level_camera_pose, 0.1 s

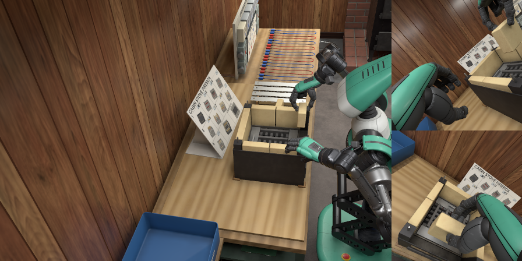R 320 1000 1309, -6 99 -12, -97 -3 26, 27, tips 16 24 124, 23 66 125, 7 66 125, -10 42 56, -22 42 51. L 264 1045 1093, -37 82 44, 53 58 -62, 42, tips 15 -18 125, 22 -75 126, 4 -75 125, -13 -76 122, -28 -77 109. Base. Camera 1360, -7 63 77, 99 11 0
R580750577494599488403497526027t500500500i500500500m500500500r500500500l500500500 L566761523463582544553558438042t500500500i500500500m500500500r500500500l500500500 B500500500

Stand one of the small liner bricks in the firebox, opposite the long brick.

R580750578494599488403497526012t502523493i498487496m499490496 L566761524463582544553558438042 B492520500
